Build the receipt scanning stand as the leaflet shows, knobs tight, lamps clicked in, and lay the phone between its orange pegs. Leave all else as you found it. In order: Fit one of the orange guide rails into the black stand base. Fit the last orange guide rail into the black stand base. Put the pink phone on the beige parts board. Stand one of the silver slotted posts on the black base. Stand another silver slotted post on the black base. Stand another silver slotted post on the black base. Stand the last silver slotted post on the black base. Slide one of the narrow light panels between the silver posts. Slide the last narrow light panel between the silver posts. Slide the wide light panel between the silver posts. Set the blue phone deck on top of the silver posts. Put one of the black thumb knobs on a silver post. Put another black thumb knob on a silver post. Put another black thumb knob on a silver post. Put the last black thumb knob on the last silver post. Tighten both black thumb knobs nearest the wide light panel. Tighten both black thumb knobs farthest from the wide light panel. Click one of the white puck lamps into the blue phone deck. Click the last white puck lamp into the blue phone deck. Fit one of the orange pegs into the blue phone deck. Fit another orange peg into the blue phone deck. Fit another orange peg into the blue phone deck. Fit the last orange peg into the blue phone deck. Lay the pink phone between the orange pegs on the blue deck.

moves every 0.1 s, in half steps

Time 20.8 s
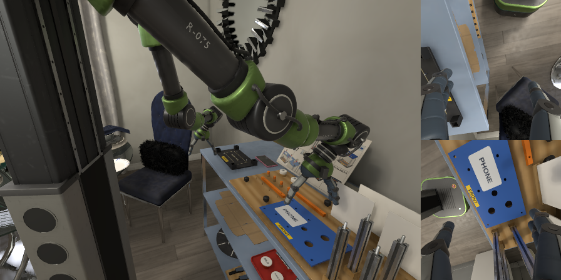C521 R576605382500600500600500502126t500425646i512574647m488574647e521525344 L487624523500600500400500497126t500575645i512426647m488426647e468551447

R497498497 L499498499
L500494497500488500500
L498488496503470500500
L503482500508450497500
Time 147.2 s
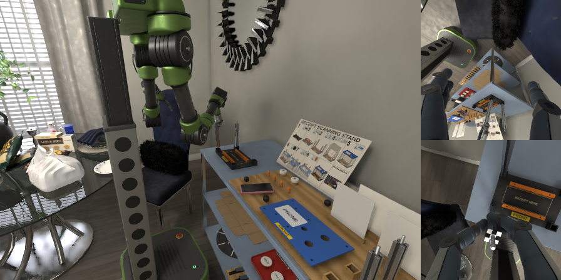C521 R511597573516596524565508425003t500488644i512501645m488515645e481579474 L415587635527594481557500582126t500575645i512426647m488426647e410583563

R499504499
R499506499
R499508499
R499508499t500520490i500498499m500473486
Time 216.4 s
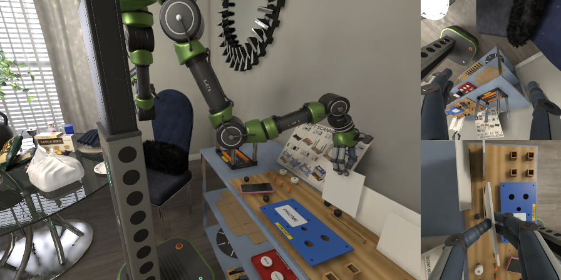C521 R615593405499596471408488463000t500495644i512509646m488509646e516561421 L405569609529594485546500589126t500575645i512426647m488426647e409565537

R447398604499470501500
R445400602499472501500
R445400602499472501500
R447400601499472501500t500522487m500481490
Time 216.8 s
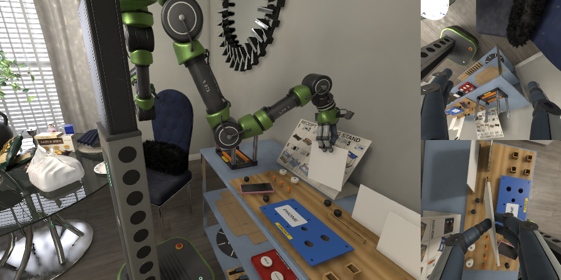C521 R606576422504595470416488448000t500495644i512509646m488509646e513562425 L405569609529594485546500589126t500575645i512426647m488426647e409565537

R448400602500470500500
R447400604500470500500
R445404605501470501500
R444410609500470503500
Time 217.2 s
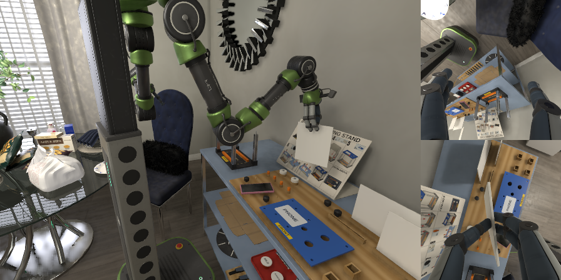C521 R599562436509595471424488437000t500494644i512509646m488509646e515561431 L405569609529594485546500589126t500575645i512426647m488426647e409565537

R443416614501472501500
R440424617501472499500
R436430621501472496500
R435440625504470493500
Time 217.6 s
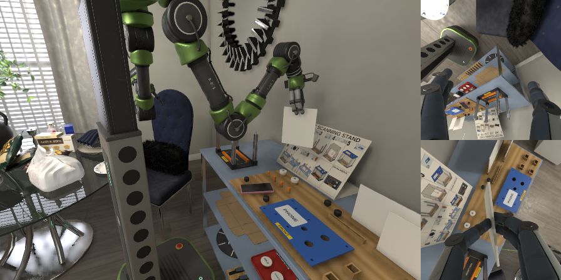C521 R590548456515595473436488424000t500494644i512509646m488509646e518559438 L405569609529594485546500589126t500575645i512426647m488426647e409565537

R433448627507470490500
R432458628507470490500
R432466628505470491500
R432476631504472496500
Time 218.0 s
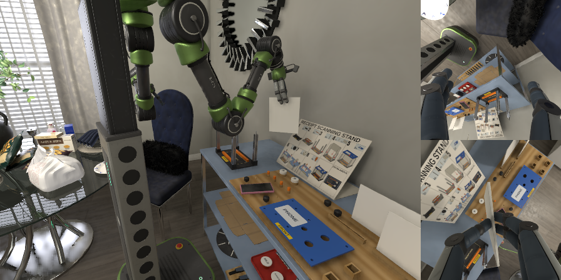C521 R580541477524595478448493415000t500494644i512509646m488509646e516558447 L404569609529594485546500589126t500575645i512426647m488426647e409565537

R432482631501472499500
R432490634499470501500
R434494632496470504500
R432498634495470506500
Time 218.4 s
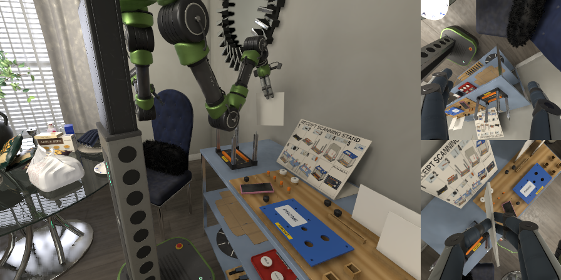C521 R570539498527594481462493408000t500494644i512509646m488509646e512556457 L404569609529594485546500589126t500575645i512426647m488426647e409565537

R432498634493470507500
R432498634493470507500
R432498634495470506500t500521488i500480490
R432498631497472503500
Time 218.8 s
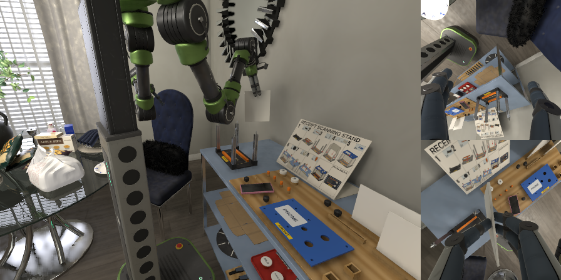C521 R559539519527595481477487403000t500494644i512509646m488509646e510552468 L404569609529594485546500589126t500575645i512426647m488426647e409565537

R432498631499472501500
R432498631500470500500
R431498632501470499500
R431498632501470499500
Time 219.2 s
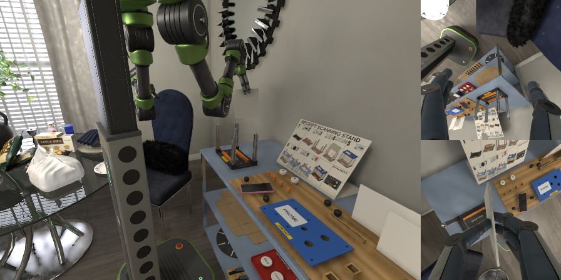C521 R549539540529594484492486401000t500494644i512509646m488509646e506547477 L404569609529594485546500589126t500575645i512426647m488426647e409565537

R431498632503470500500
R432498631503470500500
R432498631503470500500
R433498629501470499500
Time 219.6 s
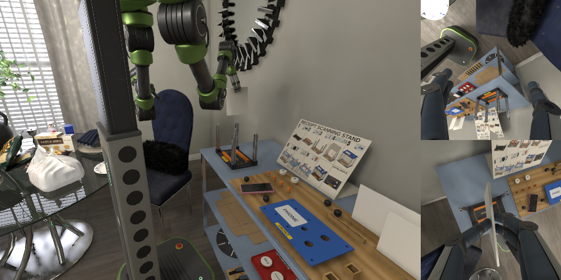C521 R539539561531594489508486401000t500494644i512509646m488509646e501540487 L404569609529594485546500589126t500575645i512426647m488426647e409565537

R435502625501472499500
R444520607503474500500
R456538582503478500500
R475550550503484500500
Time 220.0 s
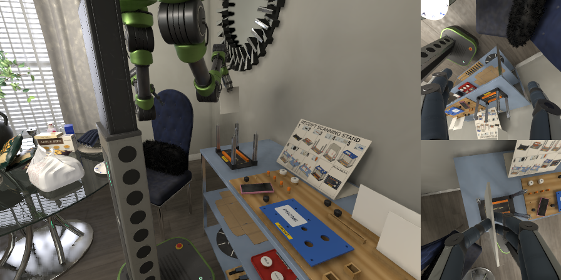C521 R530542579533594493521486403000t500494644i512509646m488509646e497533495 L404569609530594485546500589126t500575645i512426647m488426647e409565537

R488550524503488500500
R496542507
R499534499
R500526497
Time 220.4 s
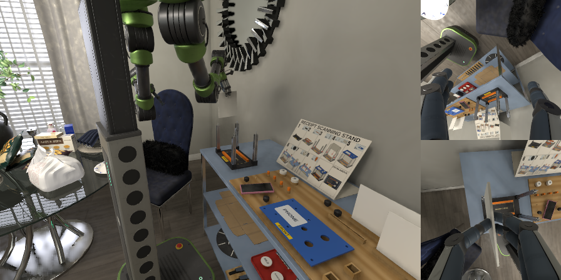C521 R528548583533594496526486404000t500494644i512509646m488509646e496535494 L404569609529594485546500589126t500575645i512426647m488426647e409565536

R500520497
R500518497
R498516496
R498512496
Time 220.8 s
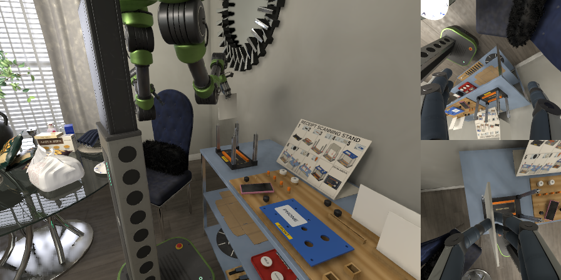C521 R528552583533594496526487404000t500494644i512509646m488509646e496536492 L404569609530594485546500589126t500575645i512426647m488426647e409565537

R498508496
hold
hold
hold
